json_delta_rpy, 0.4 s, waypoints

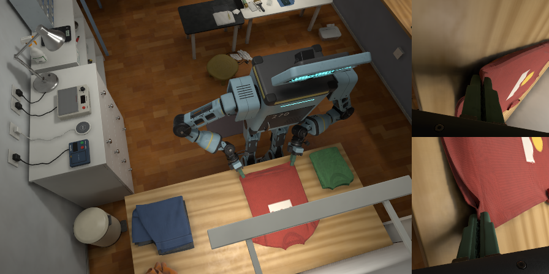R 252 -263 807, 66 32 -68, 72 -1 70, 3. L 249 51 804, 66 -30 -68, 72 0 70, 2. Base. Camera 705 -596 2414, -42 10 -90, 24 97 -1

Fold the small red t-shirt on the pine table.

{"right": {"position": {"x": 0.0, "y": -0.9, "z": 3.8}, "grip": 0.16}, "left": {"position": {"x": 0.0, "y": -1.0, "z": 3.8}, "grip": 0.17}, "base": {"forward": 0.1, "left": -0.1, "turn_left": 0.0}}
